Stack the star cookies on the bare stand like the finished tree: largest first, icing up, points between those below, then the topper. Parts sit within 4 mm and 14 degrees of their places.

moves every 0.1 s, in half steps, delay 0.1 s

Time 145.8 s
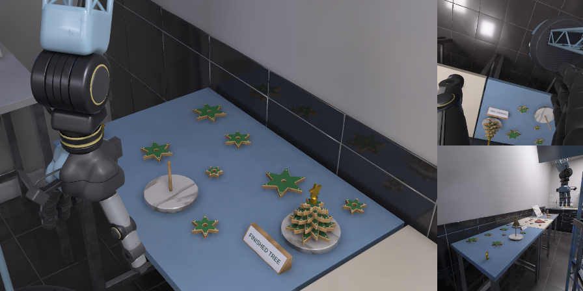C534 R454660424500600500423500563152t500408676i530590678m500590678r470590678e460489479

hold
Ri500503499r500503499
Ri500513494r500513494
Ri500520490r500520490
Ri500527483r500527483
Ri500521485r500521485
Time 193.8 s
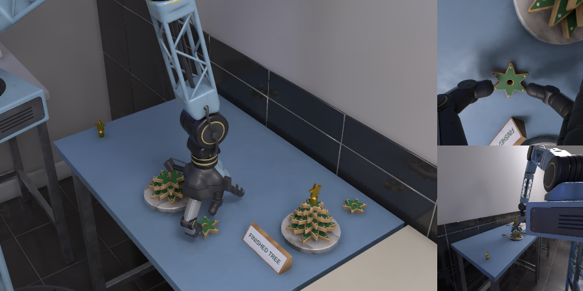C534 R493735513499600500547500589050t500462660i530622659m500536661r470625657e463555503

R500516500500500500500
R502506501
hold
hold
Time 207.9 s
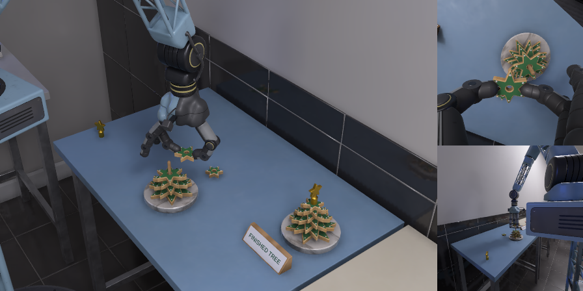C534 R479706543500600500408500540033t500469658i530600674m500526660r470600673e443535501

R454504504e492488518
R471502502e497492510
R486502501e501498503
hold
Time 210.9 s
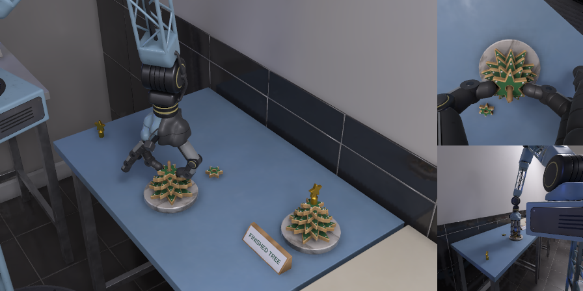C534 R470720544499600500408499540041t500466658i530611668m500531661r470611668e452540515

R502486501i500508493r500509493
R508480507
R516478516501502498500r500502498
R531490527i500502499
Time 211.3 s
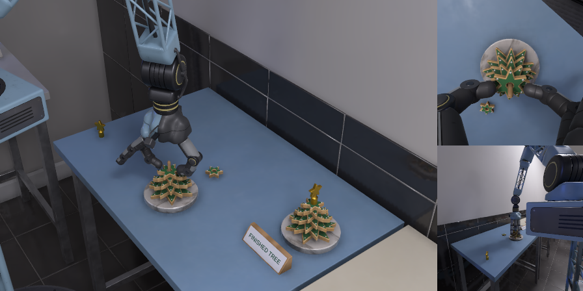C534 R471716545499600500408499540042t500466658i530623658m500531661r470624658e450538513

R546508540500506500500
R559528550499508502500r500503497
R566538558500508500500e553552521
R564540557500508500500
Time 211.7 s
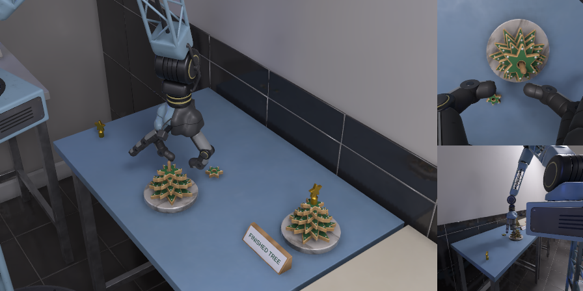C534 R481719553499600500410499544042t500466658i530625657m500531661r470622659e458545515

R562538553501508498500
R556538548501508498500
R546538540501506498500
R533538530501504498500
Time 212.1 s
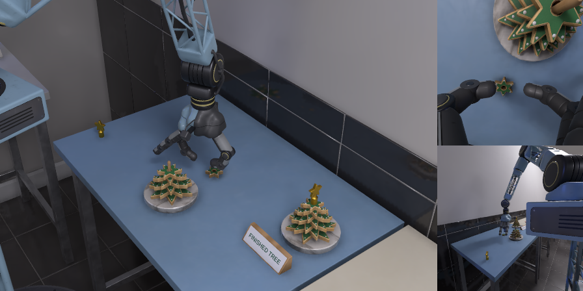C534 R492726563499600500413499549042t500466658i530625657m500531661r470622659e465554518

R523536520
R510534510
R505530503
R500524500
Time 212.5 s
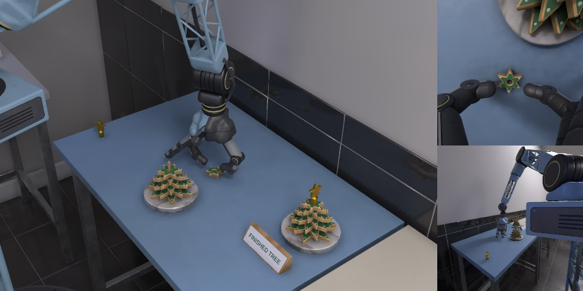C534 R497735568499600501414499550042t500466658i530625657m500531661r470622659e471563524

R500514500
R498506499
hold
hold
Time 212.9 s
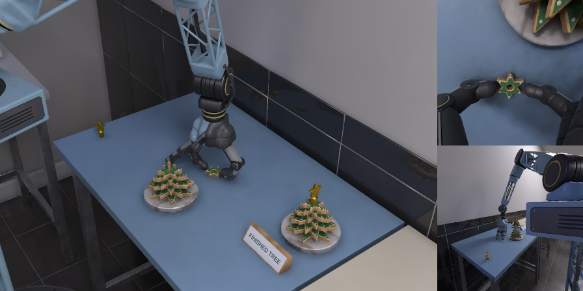C534 R497738568499600501414499550042t500466658i530625657m500531661r470622659e472564525

hold
Rt500505500m500496500r500502498
Rt500506500m500494500
hold
Rt500504500m500494500
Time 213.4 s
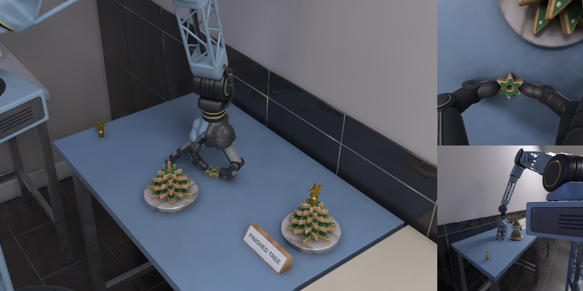C534 R497738568500600501413499550033t500470658i530625657m500527661r470622660e472564525

Rm500494500
Rt500503500m500494500
Rt500499499i500499501m500498498
Rt500501498i500496504m500495497r500499500
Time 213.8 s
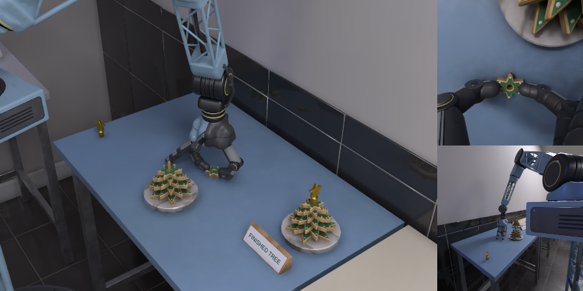C534 R497737568500600501413499550028t500472659i530625657m500524661r470621660e472563525

Ri500493506r500496503
Rt500504498i500491507m500494498r500494505
R500496500i500492506m500495498r500496503
R500490500i500496503
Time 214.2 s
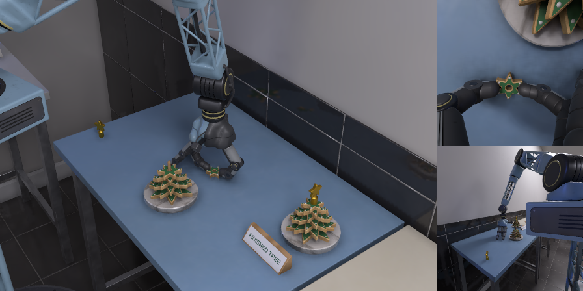C534 R497737568499600501413499550028t500471658i530612667m500523660r470614666e472563525

R500478500500502500500r500498501
R500464500i500501499r500497502
R496448495498506499500r500496503
R486436488500512500500r500495503
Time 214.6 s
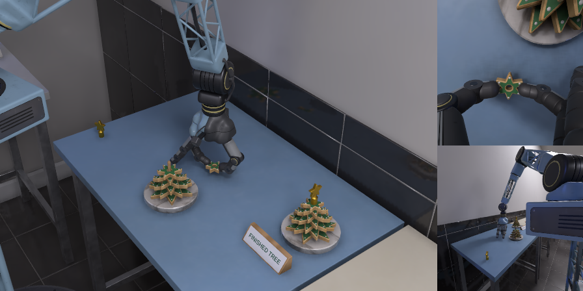C534 R497732567500600501414499551028t500471658i530608670m500523660r470611668e470560523

R476426482500518500500r500498501e453440469
R463424468499522502500
R452430459499524502500r500498501
R443440451500524500500
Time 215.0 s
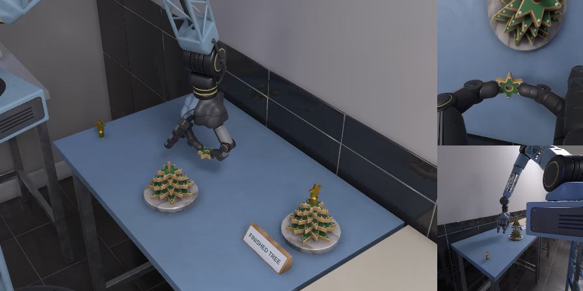C534 R490715561500600500423500564028t500471658i530606671m500523660r470607670e457544517

R437452446500524500500r500496502
R434464442499524502500
R438476444501522503500r500497502
R444486452501518503500r500496502
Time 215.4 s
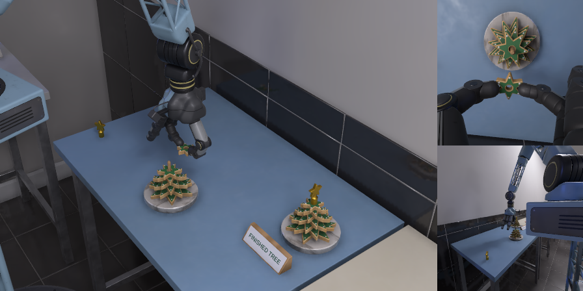C534 R479708551500600500434500575028t500471658i530606671m500523660r470604672e447535515

R456494464499514502500
R472498477499508502500
R486500488500504500500
R494500494499502502500
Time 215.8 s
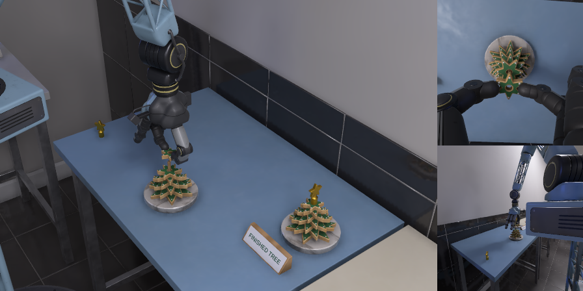C534 R470706544500600501441499580028t500471658i530606671m500523660r470600674e440529513

hold
hold
hold
R500508500
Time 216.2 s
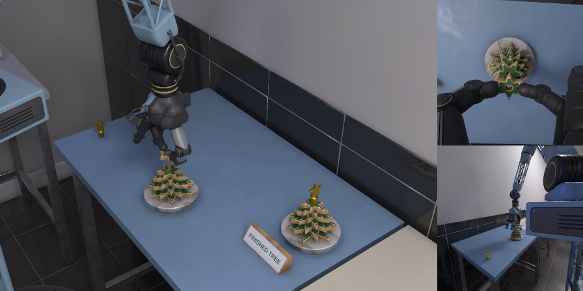C534 R470706544499600500441499581028t500471658i530606671m500523660r470600674e441530513

R499518502
R499526502
R498528499
R498530499
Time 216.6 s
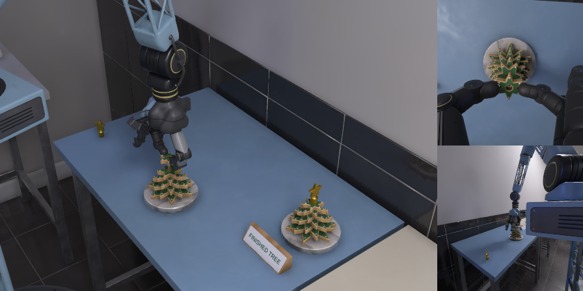C534 R470711544499600500441499581028t500471658i530606671m500523660r470600674e445533516

R500530500
R502524501
R500516500
hold
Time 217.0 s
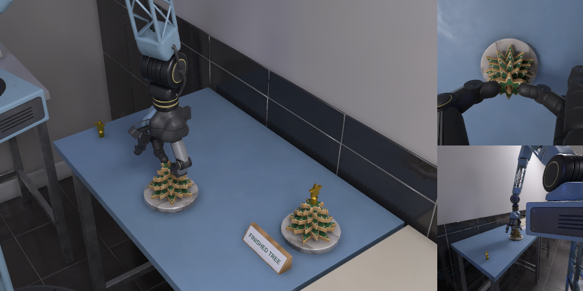C534 R470716544499600500441499581028t500471658i530606671m500523660r470600674e448535520

hold
hold
Rt500503499i500503498m500496499
Rt500501500i500501499m500499500
Rt500499500i500501500m500501500
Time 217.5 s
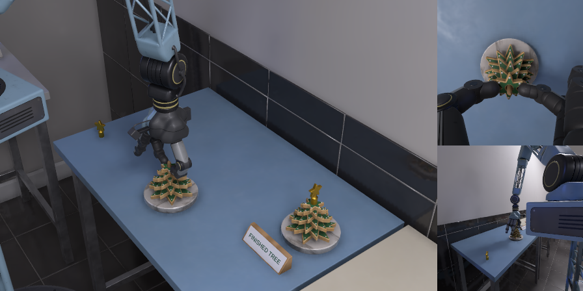C534 R470716544499600500441499581028t500471658i530606672m500523660r470600674e449536521

hold
Rt500498500m500501500
Rt500498500i500504497m500503500r500505498
Rt500498500i500511492m500505500r500514491
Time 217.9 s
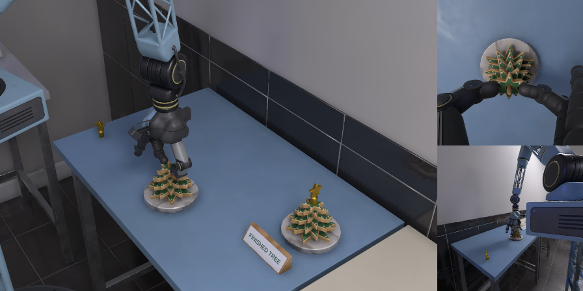C534 R470716544499600500441499581030t500470658i530606671m500524660r470600674e449536521

Rt500499500i500514490r500516490
Ri500513490r500515490
Ri500508493r500512491
Ri500505496r500507494
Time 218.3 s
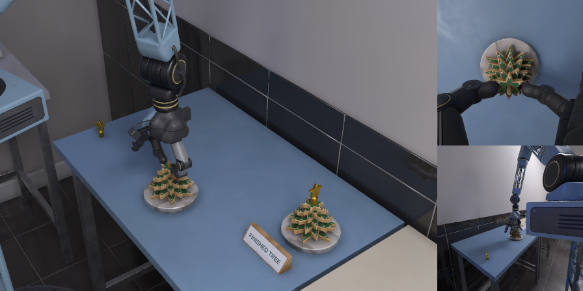C534 R470716544499600500441499581036t500469658i530621661m500528660r470619662e449536521

R500492500t500501500r500504496
R500482500
R496468502501504498500r500503497
R491458508501508498500
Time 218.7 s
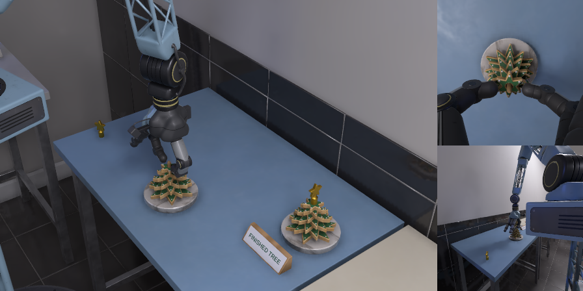C534 R470714544499600500441499581036t500470658i530624657m500529660r470620661e446533519

R479458525502514501500
R467466541501520503500r500505496e468474507
R458484554502526501500e481484533
R450500564502528501500r500503497e492490560
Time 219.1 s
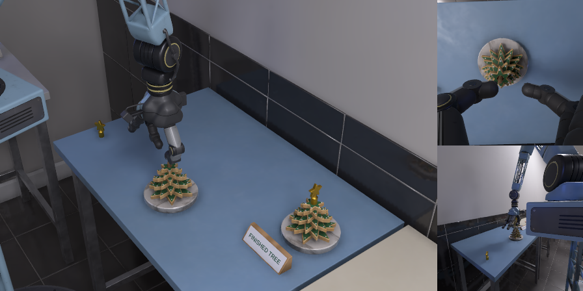C534 R465706550499600501451499587035t500470658i530624657m500529660r470623658e439528521

R450508564503526502500e495494573
R453510558503524502500e495496578
R456510553502524501500e493498577
R456510553502524501500
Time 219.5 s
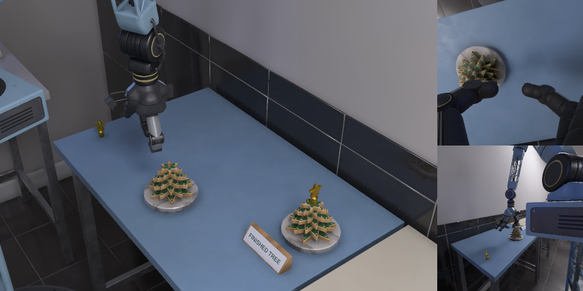C534 R455708563499600503468497595035t500470658i530624657m500529660r470625656e438527538

R456510553502522501500
R457510552502522501500
R457510551502522501500
R456510553502522501500
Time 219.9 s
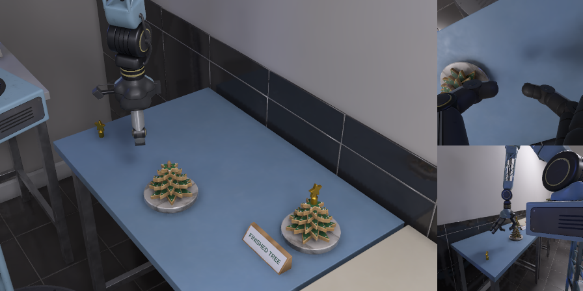C534 R446710573499600504485496599035t500470658i530624657m500529660r470625656e434527554

R456510553503522499500
R453510554503522499500
R451512557502524501500
R452512560502526501500
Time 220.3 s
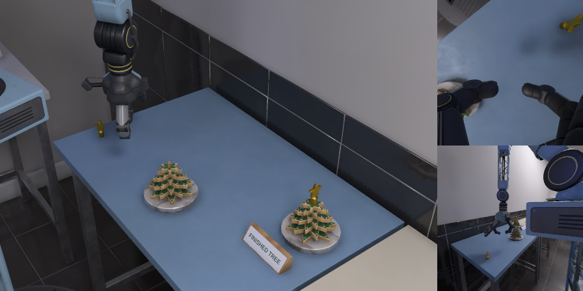C534 R437712585500600506502494600035t500470658i530624657m500529660r470625656e428528571

R449512565503528499500e465510570
R441512572503530499500e460512571
R430516580504536500500e450516580
R425520588505538498500e442520586
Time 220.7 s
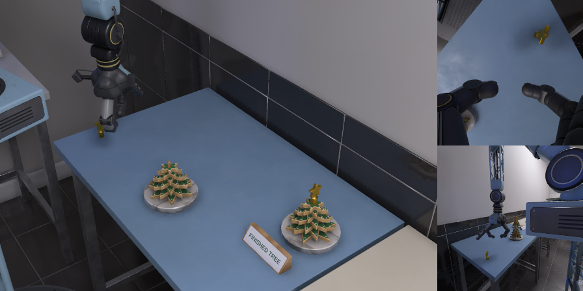C534 R427714597501600507521493598035t500470658i530624657m500529660r470625656e420530586

R433520577503532499500e446520575
R453520554503524499500e463520557
R469520535503516499500
R484520521
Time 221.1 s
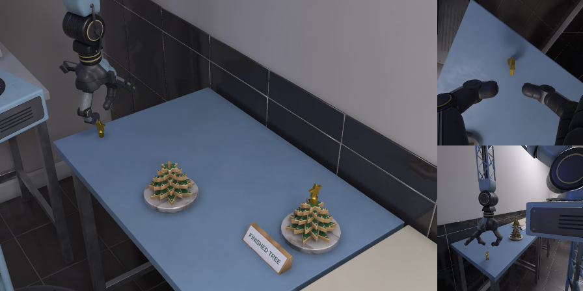C534 R414719611503600508541491591035t500470658i530624657m500529660r470625656e410535599

R493516508
hold
hold
hold
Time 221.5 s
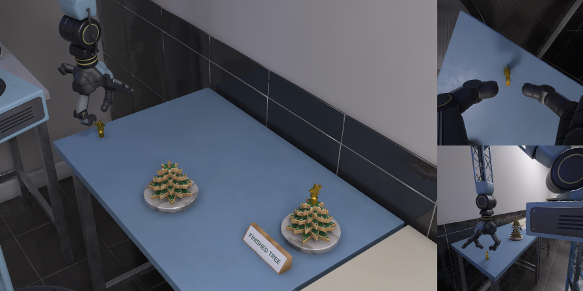C534 R413721613504600508543491590035t500470658i530624657m500529660r470625656e411537601

R501522498500496500500t500502500m500497499
R502544497500490500500t500505500m500494499
R501552498499488502500m500495500
R501542498500490500500m500495500
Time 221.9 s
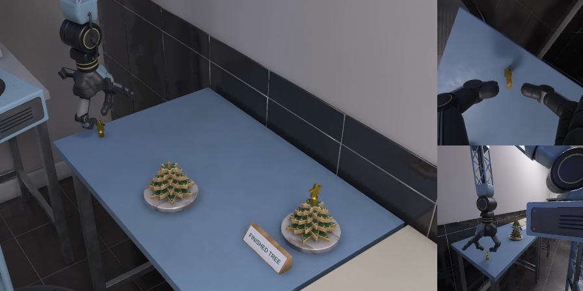C534 R413726613503600508540491591031t500471658i530624657m500526660r470625656e414541605

R499528497t500503500
R498518499
R500508500t500499500r500499501
Rt500501499i500498502m500496499r500496504
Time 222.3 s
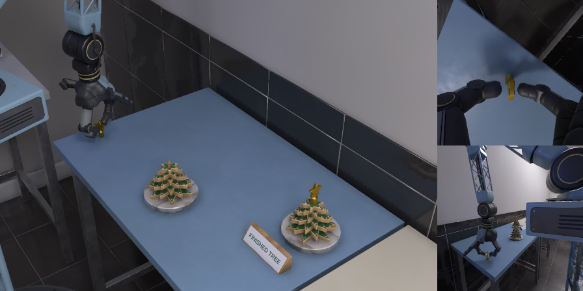C534 R413733613503600509536491593023t500475658i530624657m500521660r470625656e417548610

Rt500502500i500500499m500499500r500500501
Rt500501499i500499500m500498499r500499501
Rt500501500i500501499m500499500r500501499
Rt500504500m500496500
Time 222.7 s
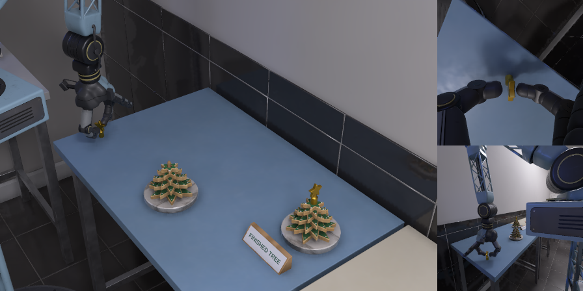C534 R413733613503600509536491593020t500476657i530620661m500519659r470623659e418548610

Rm500496501
Rt500505501m500496501
Rt500504500m500496500
Rt500504500m500495500
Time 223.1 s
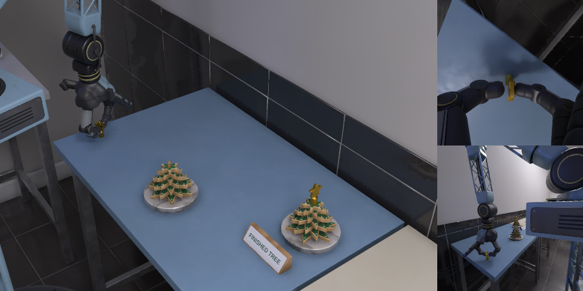C534 R413733613503600509536491593011t500480658i530622659m500515660r470623659e418548610

Rt500504500m500495500
Rt500504500m500495500
Rt500500499m500499499
Rt500501498i500499500m500496497r500499501
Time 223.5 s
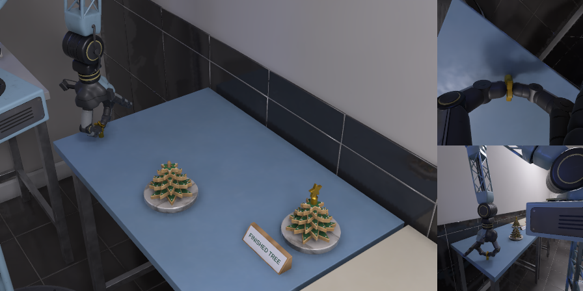C534 R413733613503600509536491593004t500484658i530622659m500511661r470623659e418548610

Ri500495504r500495505
Rt500503498i500493505m500495497r500492506
Rt500503499i500495503m500495498r500492506
R500494500i500498501r500492506
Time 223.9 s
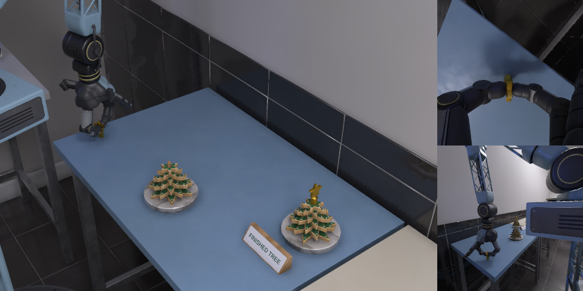C534 R413733613503600509536491593004t500483657i530612667m500511659r470616664e418548610

R500486500i500501499r500492505
R502474497r500493505
R507462492500502500500i500504497r500495503
R517456478500506500500r500495503
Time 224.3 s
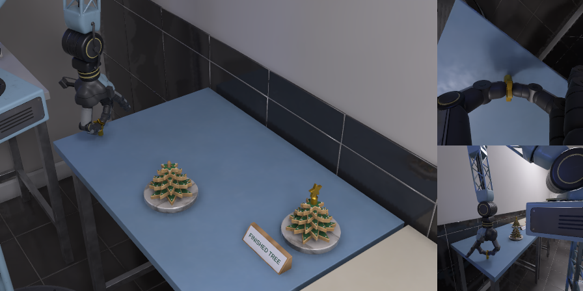C534 R413730612503600509536491593004t500483657i530607671m500511660r470608670e416545608

R531454462500510500500r500497501
R546460443499514502500r500497501
R557470440499516502500r500497501
R540484458
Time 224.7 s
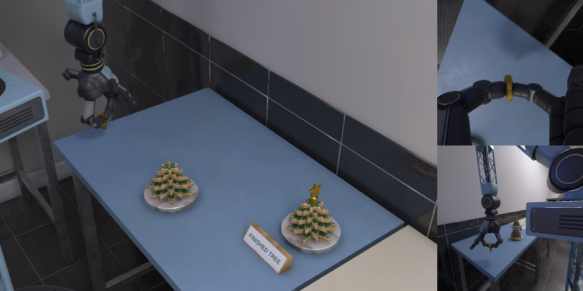C534 R421720604503600508543491590004t500483657i530606671m500511660r470603672e420535592

hold
R500500500
hold
hold
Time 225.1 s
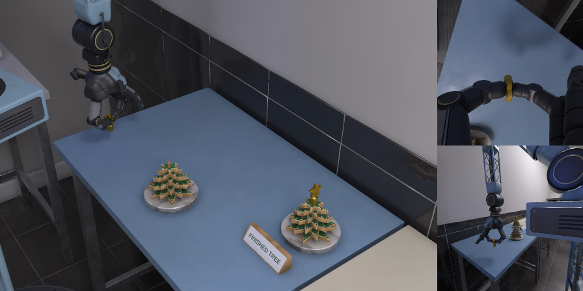C534 R424719600503600508546491589004t500483657i530606671m500511660r470601673e422534589

hold
R507498499500502500500
R516496495500504500500
R531492490500506500500
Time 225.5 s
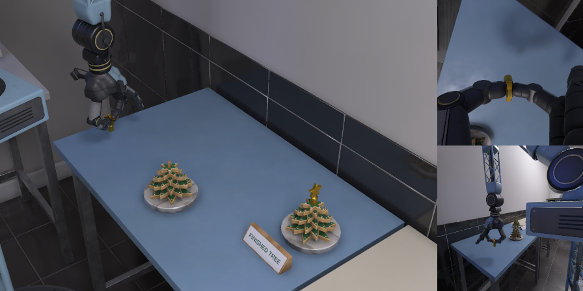C534 R425719600503600508546491588004t500483657i530606671m500511660r470601673e422534589

R546490484500508500500
R565486475500512500500
R578482464500514500500
R585478452500516500500
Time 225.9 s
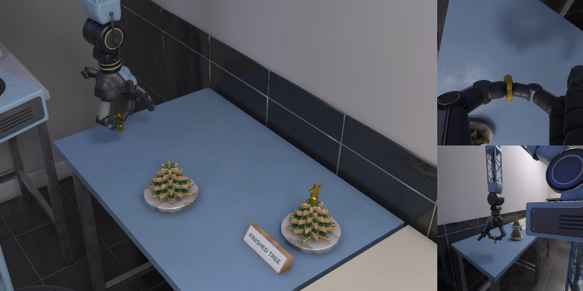C534 R436716596504600508552491585004t500483657i530606671m500511660r470601673e428532578

R584478442500518500500
R583476434500518500500
R578476427498518499500
R570478420498518499500
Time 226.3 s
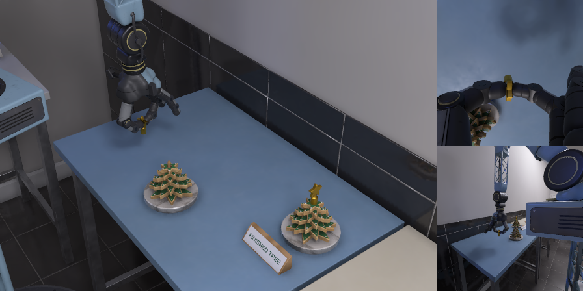C534 R453712584504600507562492578004t500483657i530606671m500511660r470601673e434529562

R562478415500518500500
R553476411500518500500
R544476406499518497500
R533476409498518499500
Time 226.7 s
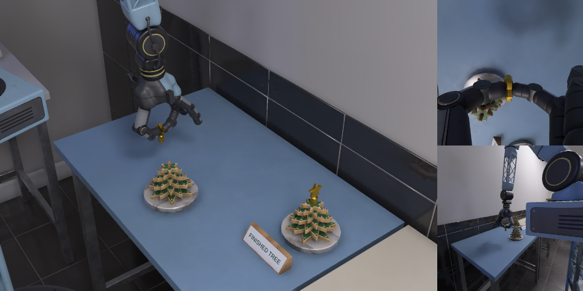C534 R466707566505600506572492569004t500483657i530606671m500511660r470601673e435526544

R524478413500516500500
R516480424500512500500
R507486439498510499500
R501490462498508499500
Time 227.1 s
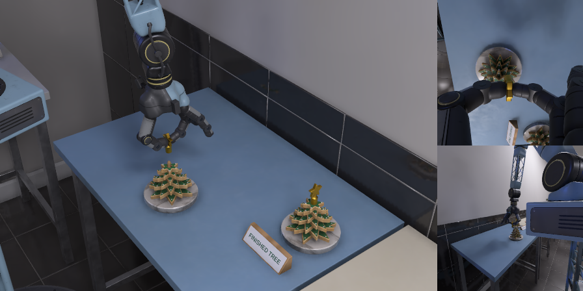C534 R471702549506600506579491561004t500483657i530606671m500511660r470601673e433523532

R499494477
hold
hold
R499500502
